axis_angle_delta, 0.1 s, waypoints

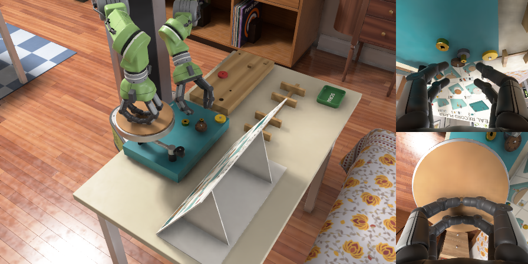R 692 -329 189, 0 0 -100, 69 72 0, 2, tips 18 -9 131, 18 9 131, -18 6 129, -18 -6 129. L 657 -121 117, 66 -4 -75, 6 100 1, 50, tips 18 33 147, 18 -33 147, -18 -33 147, -18 33 147. Base. Camera 1499 -617 936, -62 37 -69, 52 86 -1

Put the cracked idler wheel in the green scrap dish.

right position: -0.1 0.1 0.3; rotation: 0.79 0.08 -0.61 0.5; gripper: 0.0; thumb: 0.0 0.9 -0.6; index: 0.0 -1.5 -1.0; middle: 0.0 -1.3 -0.8; ring: 0.0 1.3 -0.8
left position: 2.1 -1.3 0.0; rotation: -0.16 -0.66 -0.74 0.5; gripper: 5.0; thumb: 0.0 0.0 0.0; index: 0.0 -0.1 0.0; middle: 0.0 -0.1 0.0; ring: 0.0 0.1 0.0
base: 0.0 0.0 0.0
